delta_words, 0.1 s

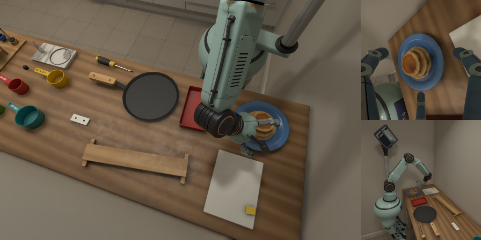R 225 597 211, 64 76 12, -75 65 -14, 126, tips 0 -71 147, 61 35 147, -61 36 147. Base. Camera 723, -3 92 40, 100 4 0

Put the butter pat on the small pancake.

R left 1 down 4 near 26 tipnear 1 tipleft 5 close 15t500506500i492496499m508495499 B500500500
